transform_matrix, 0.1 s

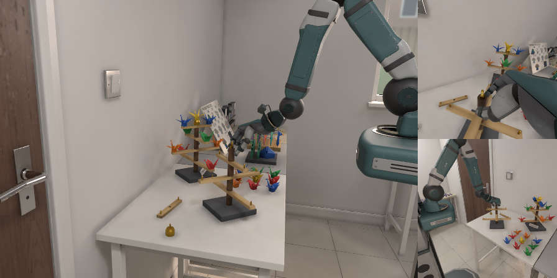R 534 47 220, 35 47 -81, 81 -59 1, 16, tips 15 25 124, 15 69 126, 7 43 73. Base. Camera 108 1005 506, 47 -85 -23, -87 -49 3
matrix: 0.472 0.808 0.353 0.534 0.660 -0.589 0.467 0.047 0.585 0.013 -0.811 0.220; gripper: 0.016; thumb: 0.015 0.025 0.124; index: 0.015 0.069 0.126; middle: 0.007 0.043 0.073
base: 0.000 0.000 0.000

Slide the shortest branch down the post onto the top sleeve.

matrix: 0.478 0.803 0.356 0.529 0.663 -0.596 0.453 0.038 0.576 0.020 -0.817 0.246; index: 0.015 0.068 0.126; middle: 0.007 0.044 0.074
